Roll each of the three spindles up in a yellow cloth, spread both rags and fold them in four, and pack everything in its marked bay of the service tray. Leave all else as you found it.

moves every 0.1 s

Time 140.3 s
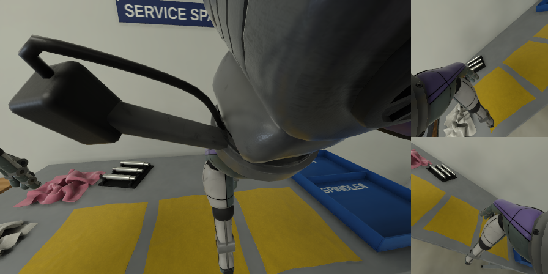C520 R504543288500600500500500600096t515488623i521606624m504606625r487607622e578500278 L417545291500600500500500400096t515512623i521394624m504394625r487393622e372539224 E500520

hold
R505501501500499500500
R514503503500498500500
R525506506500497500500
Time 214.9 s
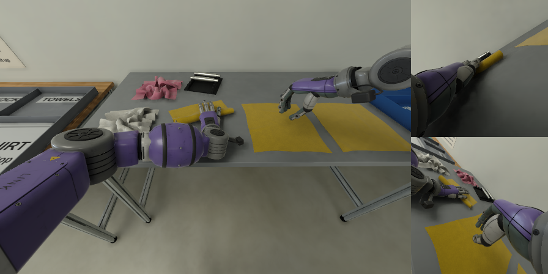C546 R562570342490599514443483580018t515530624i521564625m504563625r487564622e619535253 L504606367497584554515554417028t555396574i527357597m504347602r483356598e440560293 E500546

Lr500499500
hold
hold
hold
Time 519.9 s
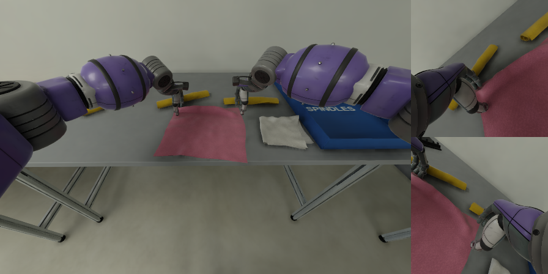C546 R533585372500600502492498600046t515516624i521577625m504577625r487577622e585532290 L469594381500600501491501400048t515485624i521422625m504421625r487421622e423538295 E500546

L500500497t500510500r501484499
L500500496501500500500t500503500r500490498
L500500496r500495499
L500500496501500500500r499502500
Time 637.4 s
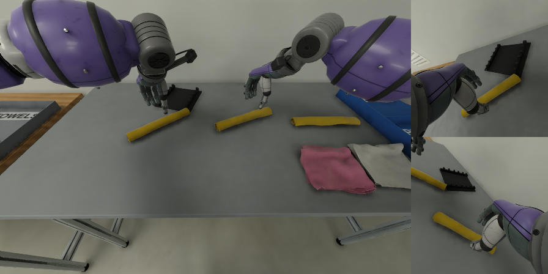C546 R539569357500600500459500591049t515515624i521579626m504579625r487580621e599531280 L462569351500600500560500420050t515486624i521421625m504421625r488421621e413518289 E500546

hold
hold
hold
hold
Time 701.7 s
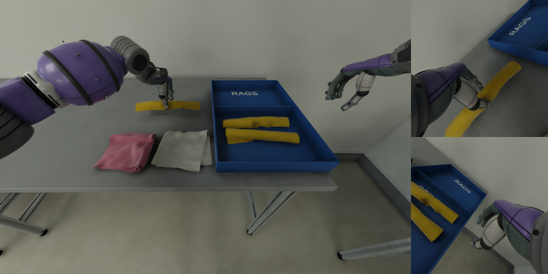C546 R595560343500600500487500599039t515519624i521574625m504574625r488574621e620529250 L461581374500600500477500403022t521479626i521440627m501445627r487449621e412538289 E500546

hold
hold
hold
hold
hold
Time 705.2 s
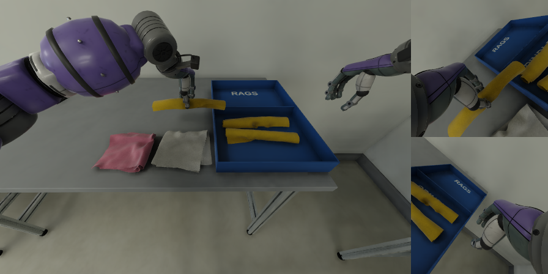C546 R595560343500600500487500599039t515519624i521574625m504574625r488574621e620529250 L483568358500600501475501403022t522480626i523441627m508444627r487448621e416533291 E500546

L532498481e515498507
L531498482e516498507
L532497482e518497507
L532497481e519497507
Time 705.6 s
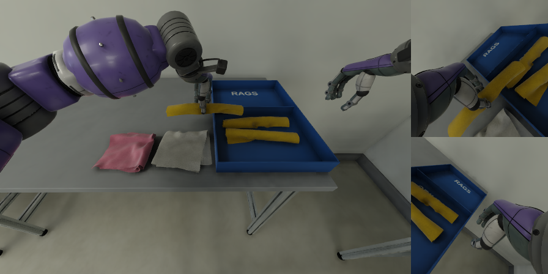C546 R595560343500600500487500599039t515519624i521574625m504574625r488574621e620530250 L499568349501600500474500403022t522480626i523441627m508444627r487448621e422532295 E500546

L532498480e521497507
L532498481e523498507
L532497481e525497507
L532497481500501500500e525497506
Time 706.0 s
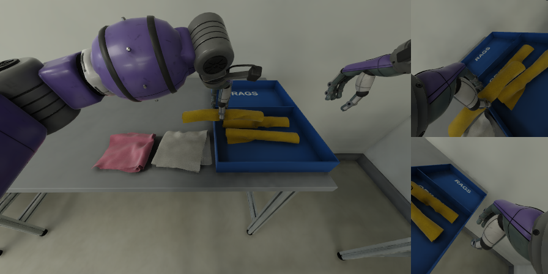C546 R595560343500600500487500599039t515519624i521574625m504574625r488574621e620529250 L512568341500600500474500403022t522481626i523441627m508444627r487448621e432531297 E500546

L532497482e525496505
L531498482e525497504
L531500482e526499503
L531502483e527500502
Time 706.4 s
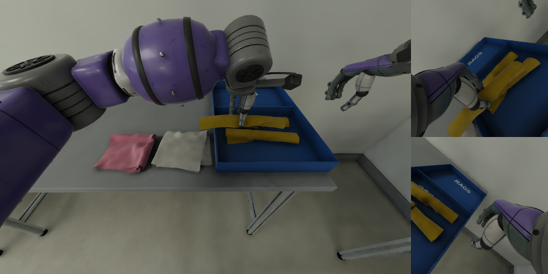C546 R595561343500600500487500599039t515519624i521574625m504574625r488574621e620530250 L526568334500600500474500404022t522481626i523441627m508444627r487448621e443531299 E500546

L531506483500501500500e529501502
L533508484e530503501
L531508485500501500500e529503499
L530509485e528503498
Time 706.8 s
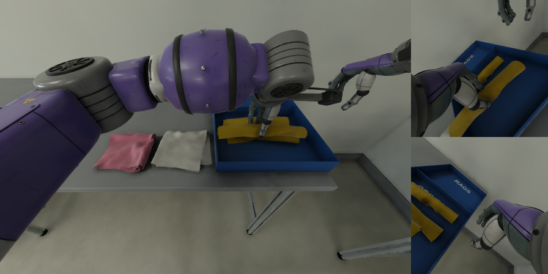C546 R595560343500600500487500599039t515519624i521574625m504574625r488574621e620530250 L539572327500600500472500404022t522481626i523442627m508444627r487448621e455532300 E500546

L527514486e524501497
L519521490e517504498
L511524494e509510498
L504525497r501503499e503514499
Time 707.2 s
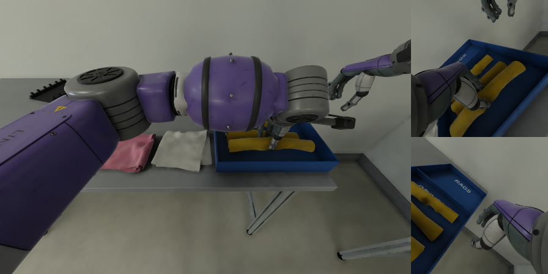C546 R595560343500600500487500599039t515519624i521574625m504574625r488574621e620530250 L546581324500600500472500404022t522481626i523442627m509444627r487450620e463534299 E500546

L501518499e501510499
L500511499e499505500
hold
hold
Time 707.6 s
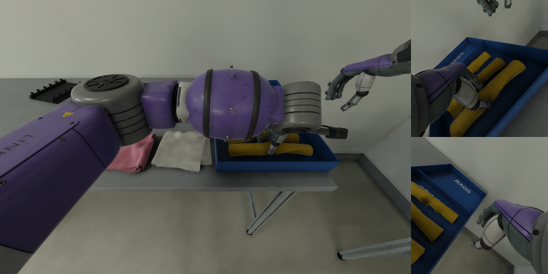C546 R595560343500600500487500599039t515519624i521574625m504574625r488574621e620529250 L546585323500600500472500404023t522481626i523442627m509444627r488450621e463537298 E500546

hold
hold
hold
L499501499
L500504498501501500500
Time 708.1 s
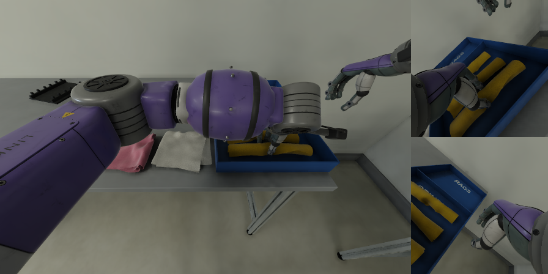C546 R595560343500600500487500599039t515519624i521574625m504574625r488574621e620529250 L546586323500600500472501404023t522481626i523442627m509444627r488450621e463537298 E500546

L500506497502501500500
L500505496503500500500
L500505496503500500500
L500505496502500500500
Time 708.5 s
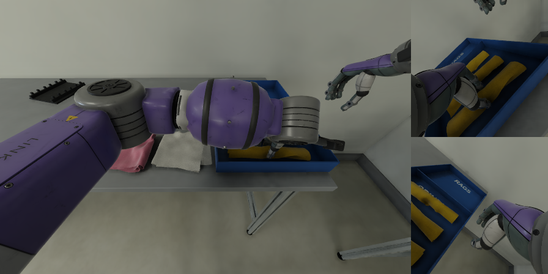C546 R595560343500600500487500599039t515519624i521574625m504574625r488574621e620529250 L546589322500600505472505404022t522481626i523442627m509444627r488450620e463538298 E500546

hold
hold
hold
L500504500t499455484i497523490m496514493r500499500
L500503500499500500500t496472492i498507496m496502497r499490501
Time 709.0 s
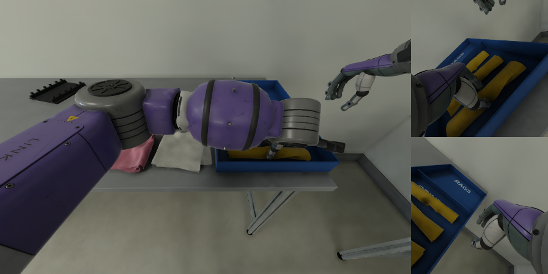C546 R595560343500600500487500599039t515519624i521574625m504574625r488574621e620529250 L546589322500600505472505404022t522480626i521441627m507444627r488450620e463539298 E500546

Lt494492497i500491498m498488498r500484501
L499501500498500500500t493501499i503486499m500486499r500482501
Lt494504499i501488498m500485498
L500499500498500500500t496506500m500489499r500490500
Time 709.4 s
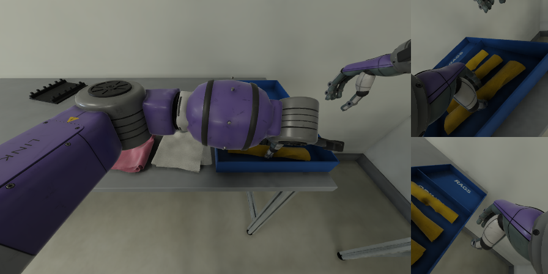C546 R595560343500600500487500599039t515519624i521574625m504574625r488574621e620529250 L546589322500600503472503404034t516478625i521428626m504430625r488432622e463539298 E500546

L500499500t499502500i500498500m500495500
L500499501499500500500m500500501
L500499501499500500500i500502500m500502500
L500499500498499500500t501500500i500501500
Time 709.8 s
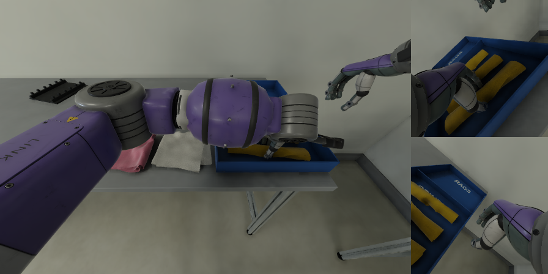C546 R595560343500600500487500599039t515519624i521574625m504574625r488574621e620529250 L546589322500600501472501404040t514480625i521426625m504426626r488426621e463539298 E500546

hold
hold
hold
hold
L500491500
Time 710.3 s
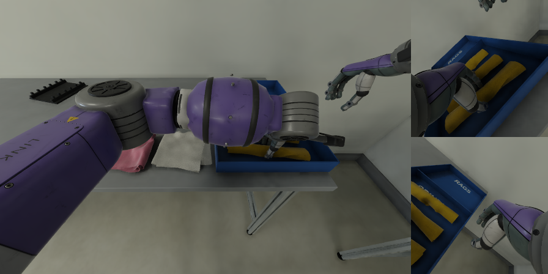C546 R595560343500600500487500599039t515519624i521574625m504574625r488574621e620529250 L546589322500600500472500404039t515480625i521426625m504426625r488426621e463539298 E500546

L499481501
L499477501
L499479501e499485501
L500486500
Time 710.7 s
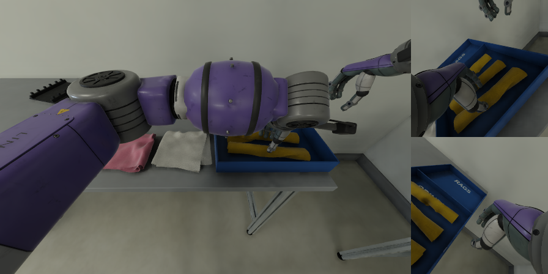C546 R595560343500600500487500599039t515519624i521574625m504574625r488574621e620529250 L546580322500600500472500404039t515480625i521426625m504426625r488426621e463534299 E500546

hold
hold
hold
R497500499t500494500i500506500m500506500r500506500 L498494500t500505500i500495500m500494500r500494500
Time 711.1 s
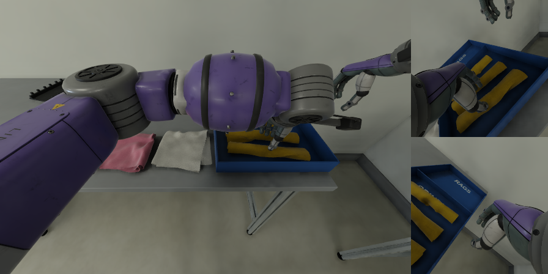C546 R595560343500600500487500599039t515519624i521574625m504574625r488574621e620529250 L546579322500600500472500404039t515480625i521426625m504426625r488426621e463533299 E500546

R493500498t500489500i500511500m500511500r500512500 L495487500500499500500t500511500i500489500m500489500r500489500
R486500497t500486500i500514500m500514500r500515500 L485485501500498500500t500514500i500486500m500486500r500486500
R478500496r500510500 L475486500500497500500t500511500m500490500
R472500496 L468489500
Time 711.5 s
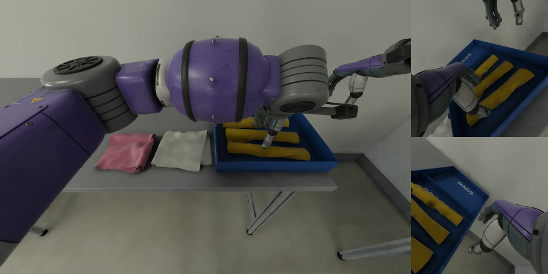C546 R588560342500600500487500599068t514506624i521589625m504588625r487589622e620530250 L538573322500600500475500403067t515494625i521412626m504412625r487411621e458531299 E500546

R469500495500501500500 L465492501500498500500
R469500495 L464494501500498500500i500499500e467495500
R469500495 L464494500500497500500
R470500495 L464493500
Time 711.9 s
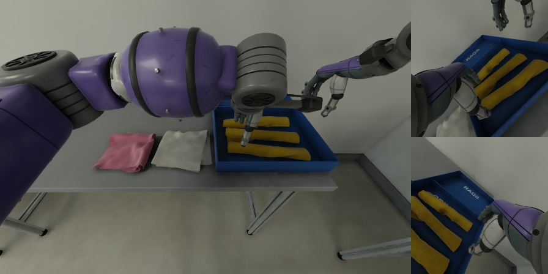C546 R575560340500600500488500599069t515505624i521589625m504589625r487590622e618530253 L523570322501600501478501402070t515496625i521411626m504411625r487411621e444529299 E500546

R469500495e495496511 L463493501499498501500
R469500495 L464493501499498501500
R469500495500501500500 L464494500500497501500
R468501495 L465495500
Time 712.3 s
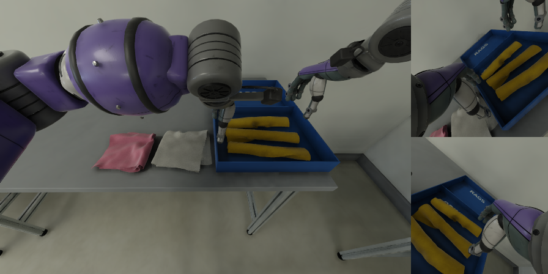C546 R562560337500600500489500599069t515505624i521589625m504589625r487590622e616529258 L508567322500600501482501402070t515496625i521411626m504411625r487411621e429529297 E500546

R467502495 L466498500499498500500e467498489
R465503495 L466500501
R464503495 L467501501500499500500
R464504495500501500500 L467501501500498500500
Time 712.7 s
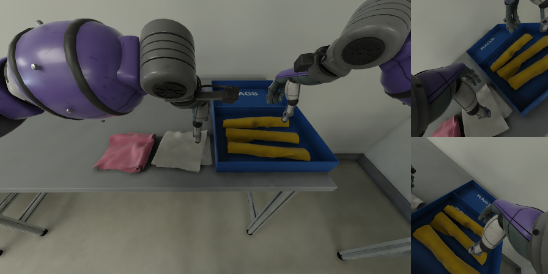C546 R547562335500600500489500599069t515505624i521589625m504589625r487590622e611529266 L493567322501600500484501401070t515496625i521411626m504411625r487411621e416529292 E500546

R464504494 L467501501
R464504494e483496521 L467501500500499501500
R464503495e482497521 L468502500500499501500
R464503495500501500500e478498523 L467502500500498500500
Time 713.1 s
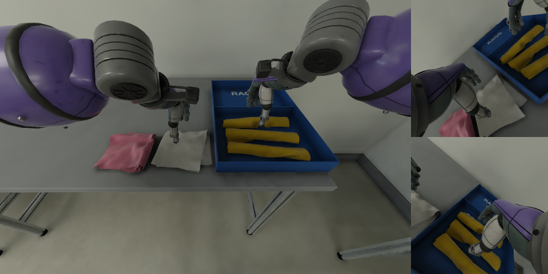C546 R532563333500600500490500599069t515505624i521589625m504589625r487590622e604528276 L479568323500600501486501401070t515496625i521411626m504411625r487411621e403531284 E500546

R464504495 L467502501499498500500
R464504494 L467501501e475499477
R464504494 L467501501500499500500e475498475
R464503494 L466501500500498500500
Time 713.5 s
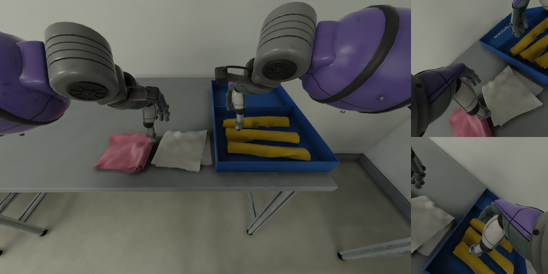C546 R516565330501600500491500600069t515505624i521589625m504589625r487590622e593528285 L465568323500600500488500401070t515496625i521411626m504411625r488411621e392530274 E500546

R465503495500501501500 L467501500500498500500
R464504495 L468502500
R464505495e469497516 L468502501500499500500
R465507495 L470504501500498500500
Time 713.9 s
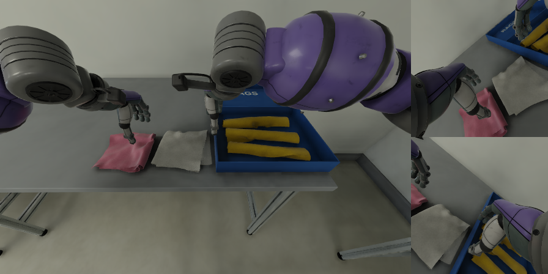C546 R503566328500600500491500600069t515505624i521589625m504589625r487590622e580528293 L453569323500600500490500401070t515496625i521411626m504411625r488411621e384531263 E500546

R467509496500501500500 L473507500
R467513496 L476510500
R467516496501501500500 L477512501500499500500
R467518496 L479514501
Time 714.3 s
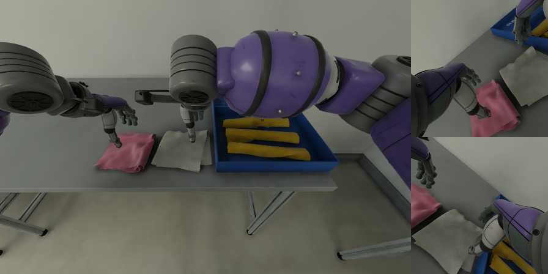C546 R487572326500600501493499600069t515505624i521589625m504589625r487590622e566530298 L441573323500600500491500400070t515496625i521411626m504411625r487411621e379533254 E500546

R469517496e471506506 L481514500501499500500
R475514496501501500500 L484511500
R482510498 L488508500
R491506499 L494504501
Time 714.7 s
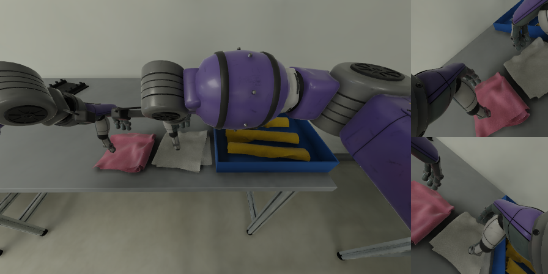C546 R478578325500600502494498600069t515505624i521589625m504589625r487590622e556533300 L435578323500600501492501400070t515496625i521411626m504411625r487411621e377534248 E500546

hold
R500500500 L500500500
hold
hold
R500503500 L501503500
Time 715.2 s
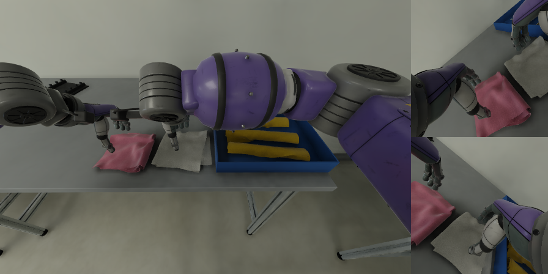C546 R477578325500600502494498600069t515505624i521589625m504589625r487590622e555533300 L435578323500600501492501400070t515496625i521411626m504411625r488411621e377534247 E500546

R500507500 L501507500
R500512501500501500500 L501512501500499500500
R500515501500502500500 L501515501
R501516501500502500500 L501517501500499500500
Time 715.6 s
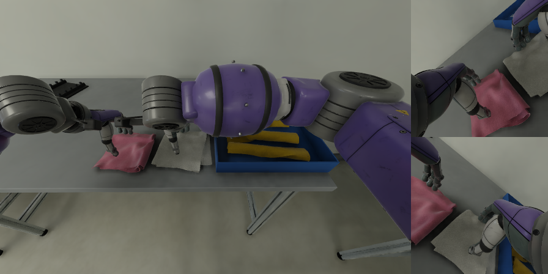C546 R477583325500600502495498600069t515505624i521589625m504589625r487590622e554536300 L435583324500600501493501400070t515496625i521411626m504411625r488411621e377535248 E500546

R501517500 L500517500
R500517501500501500500 L500516500500499500500
R500517501 L500516500
R500514500e500504500 L500514501
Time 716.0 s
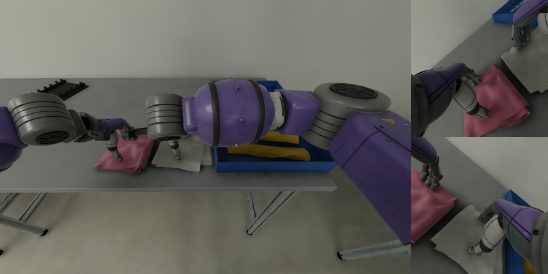C546 R477590326500600502497498600069t515505624i521589625m504589625r487590622e554540299 L435590324500600501494501400070t515496625i521411626m504411625r488411621e377537248 E500546

R500509499 L500510500
R500504500 L500505500
R500502500
Rt501499500 L500502500
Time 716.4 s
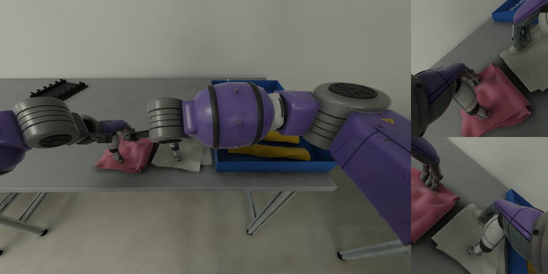C546 R477592326500600502497498600069t514505624i521589625m504589625r487590622e554540299 L435592324500600501494501400070t515496625i521411626m504411625r488411621e377538248 E500546

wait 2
Rt501503500i500497500m500497500r500497500 Lt500498500i500502500m500503501r500503500
Rt501505500i500495500m500495500r500495500 Lt500496500i500504500m500505500r500505500
Ri500495500m500495500r500495500 Li500505500r500505500
Rt500506500i500495500m500495500r500495500 Lt500495500i500505500m500505500r500505500
